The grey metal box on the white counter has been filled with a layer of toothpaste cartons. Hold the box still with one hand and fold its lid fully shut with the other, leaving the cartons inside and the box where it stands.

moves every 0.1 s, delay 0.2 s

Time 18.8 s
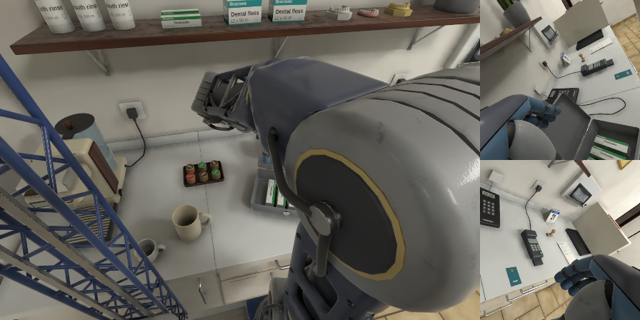C545 R609579319505599511574489567054t513507605i518573605m503573605r490573602e554526222 L521592351533594492435516425081t513510604i518412605m503411605r490412602e520523271

R472511543503488498500 L484526505496487494500
R473511543502488498500 L484526504496486494500
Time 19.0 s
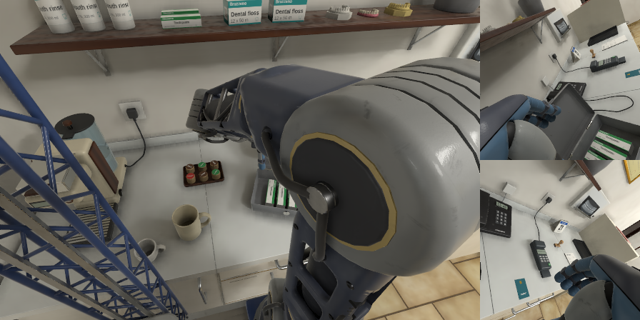C545 R601582331506599514566486574054t513507605i518573605m503573605r490573602e556528226 L517599353540591493447517417081t513510604i518412605m503411605r490412602e520523275

R473511543502488499500 L484526504497486494500
R473511543503488499500 L485526504497487494500
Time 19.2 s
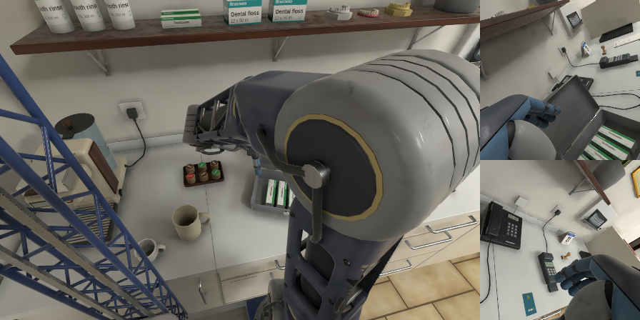C545 R597584338506599515561485578054t513507605i518573605m503573605r490573602e558530232 L515603354543590494454517413081t513510604i518412605m503411605r490412602e520524280

R473512542503489498500 L485527504496487493500
R473512542503489498500 L485527504496486493500
